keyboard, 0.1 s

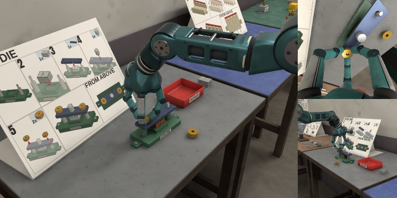R -14 472 686, 0 100 1, 81 0 -58, 22, tips 0 -19 150, 17 10 150, -17 10 150. Base. Camera 549, 0 52 86, 100 0 0

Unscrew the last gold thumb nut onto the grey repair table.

> r1 x6 thumb 0 -6 5 index 7 4 8 middle -7 4 8
